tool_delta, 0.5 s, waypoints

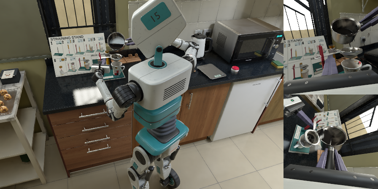R -87 671 1506, -75 45 49, -1 -74 67, 26. L -266 788 1438, 5 0 100, 100 0 -5, 0. Base. Camera 1850, 2 62 79, 100 -3 0

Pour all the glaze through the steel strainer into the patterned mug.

R501501499499501501475 L500500500500500500501 B500500500
